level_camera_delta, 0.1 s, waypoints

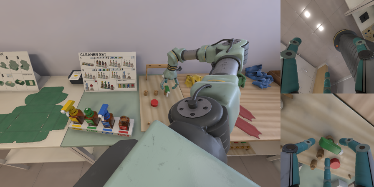R 203 565 600, 0 100 0, 4 0 -100, 73, tips 0 -45 146, 38 23 146, -38 23 146. L -485 308 -245, 0 100 0, 14 0 99, 142, tips 0 82 147, 71 -41 147, -71 -41 147. Base. Head -52 47. Camera 657, 0 74 68, 100 0 0

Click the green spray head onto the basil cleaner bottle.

R501522500501500500501t500500500i499499500m500500500 L500500500 B500500500 E501500
